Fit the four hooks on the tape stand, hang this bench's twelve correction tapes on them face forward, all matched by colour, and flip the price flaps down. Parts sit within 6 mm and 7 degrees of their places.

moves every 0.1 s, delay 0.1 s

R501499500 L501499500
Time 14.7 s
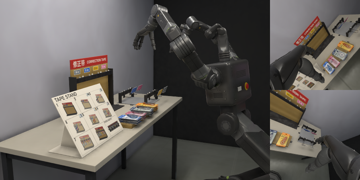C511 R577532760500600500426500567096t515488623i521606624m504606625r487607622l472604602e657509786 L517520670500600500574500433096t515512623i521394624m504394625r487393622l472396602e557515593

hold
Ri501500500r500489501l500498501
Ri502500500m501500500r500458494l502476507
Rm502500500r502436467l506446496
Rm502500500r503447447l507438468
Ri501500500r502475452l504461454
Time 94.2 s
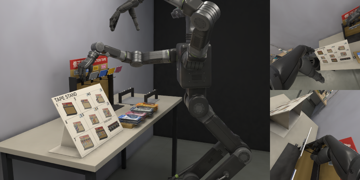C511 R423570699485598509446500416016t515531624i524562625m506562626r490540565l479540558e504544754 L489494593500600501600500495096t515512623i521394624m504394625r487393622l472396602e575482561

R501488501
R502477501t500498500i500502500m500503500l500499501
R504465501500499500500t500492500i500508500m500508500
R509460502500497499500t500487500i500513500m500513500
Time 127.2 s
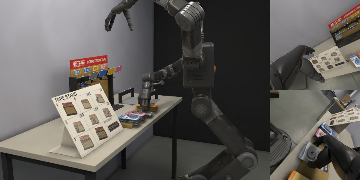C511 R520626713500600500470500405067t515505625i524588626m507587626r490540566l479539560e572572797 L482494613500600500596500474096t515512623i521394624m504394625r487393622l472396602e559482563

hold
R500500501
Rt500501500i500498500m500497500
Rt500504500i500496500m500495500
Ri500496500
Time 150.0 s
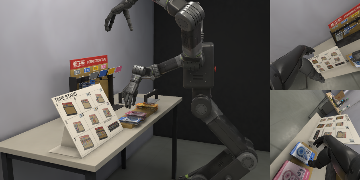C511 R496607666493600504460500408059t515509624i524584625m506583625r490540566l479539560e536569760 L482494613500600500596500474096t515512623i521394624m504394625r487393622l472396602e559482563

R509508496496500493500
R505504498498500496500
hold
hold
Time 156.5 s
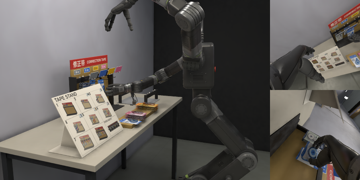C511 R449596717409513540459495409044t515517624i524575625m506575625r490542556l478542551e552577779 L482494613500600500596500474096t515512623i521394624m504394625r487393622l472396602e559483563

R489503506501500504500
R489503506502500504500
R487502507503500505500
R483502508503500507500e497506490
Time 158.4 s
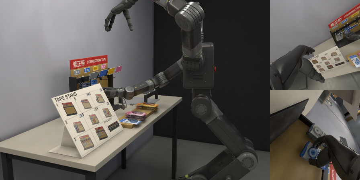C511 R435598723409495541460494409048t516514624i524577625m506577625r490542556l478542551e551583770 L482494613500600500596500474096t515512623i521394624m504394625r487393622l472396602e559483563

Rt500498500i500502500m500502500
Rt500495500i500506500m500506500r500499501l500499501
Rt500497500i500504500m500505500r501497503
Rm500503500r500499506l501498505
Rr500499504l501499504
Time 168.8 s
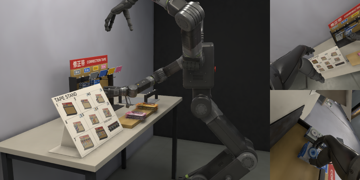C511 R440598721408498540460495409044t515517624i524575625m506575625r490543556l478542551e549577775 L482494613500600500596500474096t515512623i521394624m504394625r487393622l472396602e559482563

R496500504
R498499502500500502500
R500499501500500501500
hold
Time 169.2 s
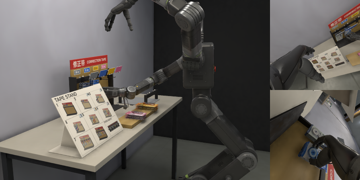C511 R438598721409495540460495409044t515517624i524575625m506575625r490543556l478542551e549578774 L482494613500600501596500474096t515512623i521394624m504394625r487393622l472396602e559482563

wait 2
R500500501
Rt502519496i498490498m500490497
Rt501507499i499497499m500497499
R501500500t500499500i500501500m500501500
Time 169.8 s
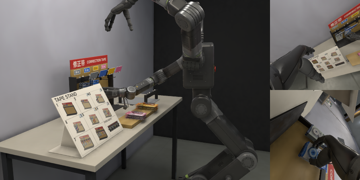C511 R438598721409495540460495409044t515516624i524575625m506575625r490543556l478542551e549578774 L482494613500600500596500474096t515512623i521394624m504394625r487393622l472396602e559482563

Rm500502500
Rt499499500i501502500m500502500
Rt500498500i500502500m500502500
Rt500495500i500506500m500505500r500499501l500499501
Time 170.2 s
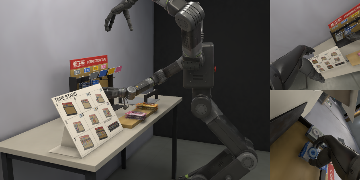C511 R438599721409495540460495409049t515514624i525578625m506578625r490543556l478542551e549578773 L482494613500600500596500474096t515512623i521394624m504394625r487393622l472396602e559482563

Rt500496500i499505500r500497503l500500503
Rt500498500i500503500r500498506l500499503
Rl501497504
R502498501t500499500i500501500m500502500r500500503l501498505
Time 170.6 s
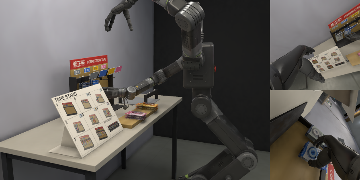C511 R438599721409495540460495409057t515511624i524583625m506582625r490540560l478541554e549578773 L482494613500600500596500474096t515512623i521394624m504394625r487393622l472396602e559482563

R506497499499500496500r500500502l500500503
R511494497497500492500r500500502l500501503
R517490493496500487500r500500502l500500502
R522487492495500484500r500500502
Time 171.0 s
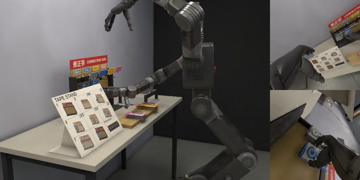C511 R441597720409503541459495409059t515510624i524583625m506584625r490540563l478540558e549575777 L482494613500600501596500474096t515512623i521394624m504394625r487393622l472396602e559482563

R524483490494499482500r500500502
R525482491494499481500t500503500i500497500m500497500r500500502
R527483494494500481500i500498500m500499500r500500501e493461515
R529487499493500481500t501511499i499495500m500495499r500500499l501500499
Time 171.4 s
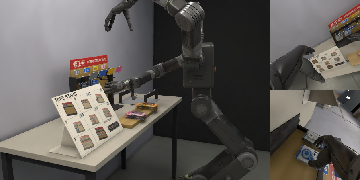C511 R451592716412528538460499408057t515511624i524582625m506583625r490540566l478539559e547561784 L482494613500600500596500474096t515512623i521394624m504394625r487393622l472396602e559482563

R533491506493500481500t500503500i500497500m500496500r500500501l501500500
R536497512493500481500t500508499i500495500m500495499r500500499l501500499
R539501518492500482500t500498500i500499500m500499500r500500501l500500501
R541503522492501482500t500498500
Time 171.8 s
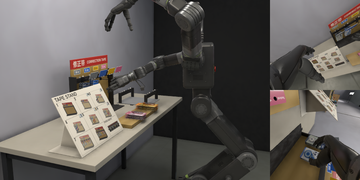C511 R465590718422553534460501408045t515518624i524578625m506578625r490540566l479539559e552551792 L482494613500600501596500474096t515512623i521394624m504394625r487393622l472396602e559482563

R542505523492501482500
R542505523492500482500i500501500e529477525
R542506523491500482500
R541505523491501481500
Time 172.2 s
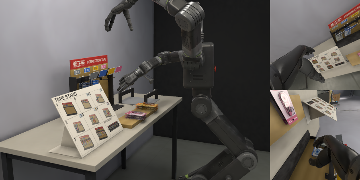C511 R483593727438573527460500408048t515515624i523578625m506579625r490540566l479539560e564542803 L482494613500600501596500474096t515512623i521394624m504394625r487393622l472396602e559483563

R541506523492501481500
R540506523492500482500
R541507523492500482500
R540507523492501482500
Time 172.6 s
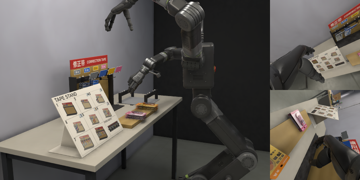C511 R501597735459589518460500408048t515515624i523579625m506579625r490540566l479539560e578536810 L482494613500600501596500474096t515512623i521394624m504394625r487393622l472396602e559483563

R539507522492501482500
R538509520492502482500
R533512515491505482500
R527514509492507484500
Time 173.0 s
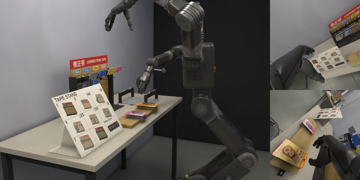C511 R518600743482598508458500409048t515515624i523579625m506579625r490540566l479539560e591536813 L482494613500600501596500474096t515512623i521394624m504394625r487393622l472396602e559483563

R519513503494507487500
R512511500496506491500
R506507499498504495500
R503503499499503497500
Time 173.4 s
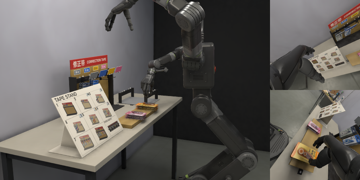C511 R526605744498600501450500413048t515515624i523579625m506579625r490540566l479539560e594537813 L482494613500600500596500474096t515512623i521394624m504394625r487393622l472396602e559483563

R501501500
hold
hold
hold
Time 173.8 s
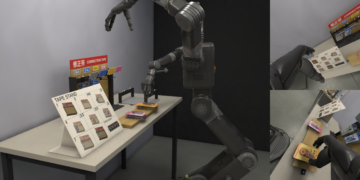C511 R526606744500600500448500414048t515515624i523579625m506579625r490540566l479539560e594537813 L482494613500600500596500474096t515512623i521394624m504394625r487393622l472396602e559483563

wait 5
R499500499
hold
hold
hold
R499507500
R498516499e493502499
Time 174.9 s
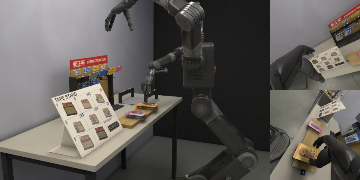C511 R526606743500600500448500414048t515515624i523579625m506579625r490540566l479539560e593538813 L482494613500600500596500474096t515512623i521394624m504394625r487393622l472396602e559483563

R498525499499500500500
R498528499
R499526499
R499519500
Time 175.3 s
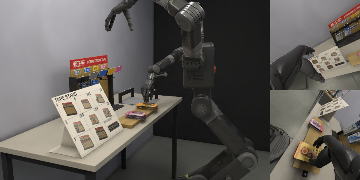C511 R525616743500600499448500414048t515515624i523579625m506579625r490540566l479539560e589541812 L482494613500600500596500474096t515512623i521394624m504394625r487393622l472396602e559483563

R500510500
hold
hold
Rt500503500i500497500m500498500
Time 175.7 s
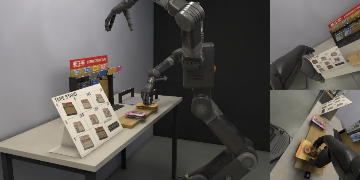C511 R525620743500600499448499414048t515515624i523579625m506579625r490540566l479539560e589542812 L482494613500600500596500474096t515512623i521394624m504394625r487393622l472396602e559483563

Rt500505500i500495500m500496500
hold
Rt500499500i500495500m500496500
Ri500496500m500496500
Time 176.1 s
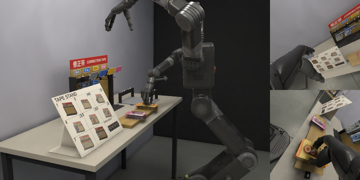C511 R525620743500600499448499414041t515518624i524574625m506575625r490540566l479539560e589542812 L482494613500600500596500474096t515512623i521394624m504394625r487393622l472396602e559483563

Ri500495500m500496500
Ri500496500m500496500
Ri500496500m500496500
Ri500495500m500496500
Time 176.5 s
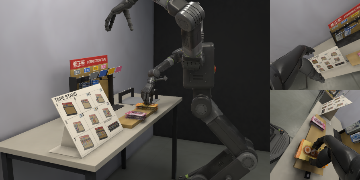C511 R525620743500600499448499414039t515516624i524569625m506570625r490540566l479539560e589542812 L482494613500600500596500474096t515512623i521394624m504394625r487393622l472396602e559483563

Rm500496500
Ri500501500m500496500
Ri500501500m500496500
Rt500506500i500497500m500499500
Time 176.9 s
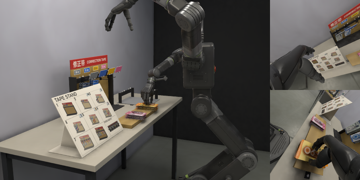C511 R525620743500600499448499414038t515514624i524568625m506566625r490540566l479539560e589542812 L482494613500600500596500474096t515512623i521394624m504394625r487393622l472396602e559483563

Rt501515498i499492498m500496498r500500498l500500498
R500498501t501518498i499491498m500495498r500500497
R500487501t501518496i499490497m500492497l501500497
R498474500501500501500t501519496i499490497m500492497r500500497l501501497
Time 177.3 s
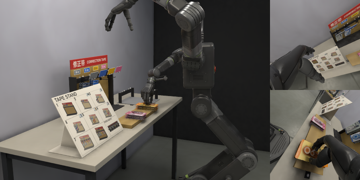C511 R525618743500600499448499414031t515519624i524565625m506565625r490540564l479539558e589541812 L482494613500600500596500474096t515512623i521394624m504394625r487393622l472396602e559483563

R492466499502501506500t502520496i499488497m500491497r500500497
R485466497504501511500t502521496m499490497r500500497l500500498
R479475496506501515500t502522495r500500497l500500498e497492500
R475485496507501517500t502523494i498487496m499490496l500500498e492496499
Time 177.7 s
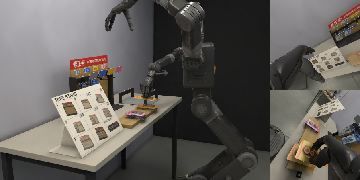C511 R520606742487599505447497415031t515519624i524565626m506564625r490540560l479540555e591538813 L483493613500600500596500474096t515512623i521394624m504394625r487393622l472396602e559483563

R474491496507501518500t502525494m500489496r500501497l500501498
R474492496506501519500
R475492495506501519500
R475492496507501519500t503525494m499489495r500501498l500501498
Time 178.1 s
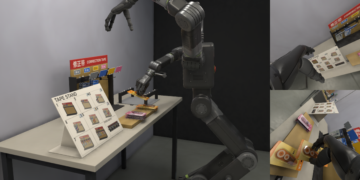C511 R508602741462592514448491415030t515519624i524565625m506564625r490541558l479541553e587540812 L482494613500600500596500474096t515512623i521394624m504394625r487393622l472396602e559483563

R475493496507501519500
R473493496507501519500
R474493496507501519500r499501499
R474493496507501519500
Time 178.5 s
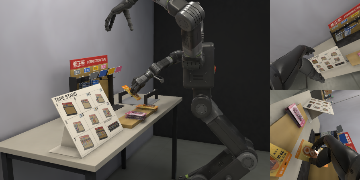C511 R496599739441577523449487415030t515519624i524565625m506564625r490542556l478541551e582547810 L482494613500600500596500474096t515512623i521394624m504394625r487393622l472396602e559483563

R474493497507501519500
R473493497507501519500e488521491
R473493496507501519500e488521490
R473494496507501519500e488523489
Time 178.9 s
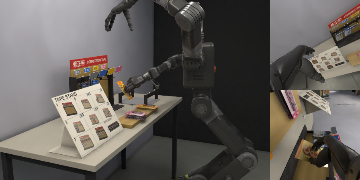C511 R485596738424557531452482414030t515519624i524565625m506564625r490542556l478542551e578556806 L482494613500600500596500474096t515512623i521394624m504394625r487393622l472396602e559483563

R473495498507501519500
R471498500508501519500
R467500504508501519500
R467504508507501518500
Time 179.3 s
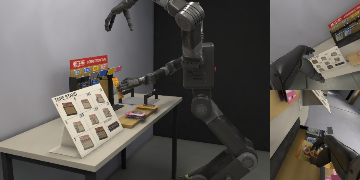C511 R472594738413531537456479413030t515519624i524565625m506564625r490542556l478542551e574567801 L482494613500600500596500474096t515512623i521394624m504394625r487393622l472396602e559483563

R472506509506501514500
R479506508504501510500
R487503506503500506500e497508493
R493502504501500504500e498503497
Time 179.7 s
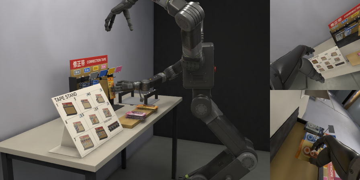C511 R463596741409515539458478412030t515519624i524565625m506564625r490542556l478542551e572574796 L482494613500600500596500474096t515512623i521394624m504394625r487393622l472396602e559483563

Re499500499
hold
hold
hold
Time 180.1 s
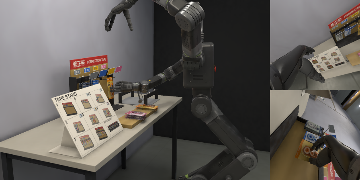C511 R462596741409514539458478412030t515519624i524565625m506564625r490542556l478542551e572574796 L482494613500600500596500474096t515512623i521394624m504394625r487393622l472396602e559483563

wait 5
R501499501
hold
hold
Ri497486495m500490496r500501500
hold
hold
R494500503
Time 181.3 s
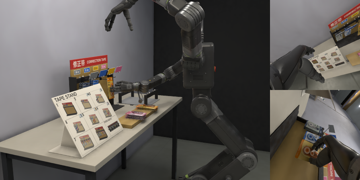C511 R462596741409514539458478412030t515519624i523564625m506564625r490543556l478542551e572574796 L482494613500600500596500474096t515512623i521394624m504394625r487393622l472396602e559483563

R488500504
R486500505500500501500
R489502504501500502500
R490503505501500503500
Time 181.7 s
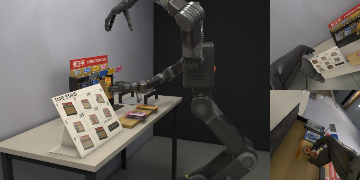C511 R458596743409513540458477412030t515519624i523564625m506564625r490543556l478542551e570575794 L482494613500600500596500474096t515512623i521394624m504394625r487393622l472396602e559483563

R489503506501500504500
R485502508502501505500
R482501509503501506500
R481501508503500506500
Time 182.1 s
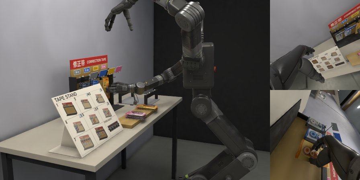C511 R452597745409506541459477412030t515519624i523564625m506564625r490543556l478542551e568579791 L482494613500600500596500474096t515512623i521394624m504394625r487393622l472396602e559483563

R481501509502500506500
R483500508502500505500
R487500507502500504500
R492500505501500503500
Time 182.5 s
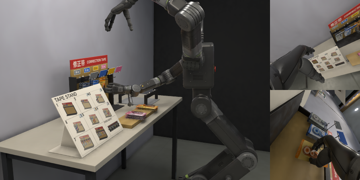C511 R445597749409498541461477411030t515519624i523564625m506564625r490543556l478542551e564580787 L482494613500600500596500474096t515512623i521394624m504394625r487393622l472396602e559483563

R496499503
hold
hold
Rt501526493i499487496
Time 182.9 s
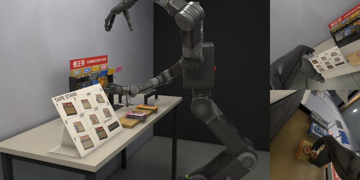C511 R443597750409496541461477411030t515519624i523564625m506564625r490543556l478542551e563580786 L482494613500600500596500474096t515512623i521394624m504394625r487393622l472396602e559483563

hold
hold
R500500501
R500501501t502519496i498490497m500492497
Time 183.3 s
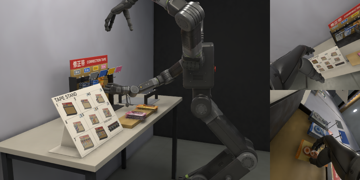C511 R443597750409496541461477411030t514519624i524564625m506564625r490543556l478542551e563580786 L482494613500600500596500474096t515512623i521394624m504394625r487393622l472396602e559483563

Rt501507499i499497499m500497499
R501500500t500499500i500501500m500501500
Rt500499500i500501500
Rt500499500i500502500m500502500
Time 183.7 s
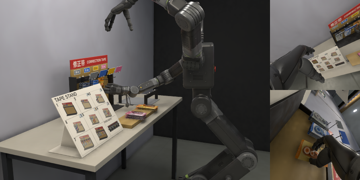C511 R443598749409496541461477411034t515517624i524566626m506565625r490543556l478542551e563580786 L482494613500600500596500474096t515512623i521394624m504394625r487393622l472396602e559483563

Rt500498500i500502500m500502500
Rt500495500i500507500m500508500r500499501l500499501
Rt500495500i500510500m500511500r500500503l501498503
Rt500498500m500509500r500499504l501498505
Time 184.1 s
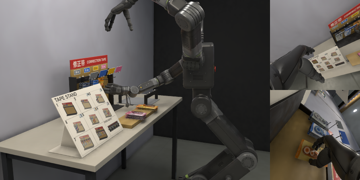C511 R443598749409496541461477411044t515513624i524572626m506572625r490542557l478541552e563580786 L482494613500600500596500474096t515512623i521394624m504394625r487393622l472396602e559483563

Rt500502500r500498507l500499503
R501499501i500503500m500503500l500500502
R505498499501500496500r500499504l500500502
R510495497501500491500r500500502e507493511
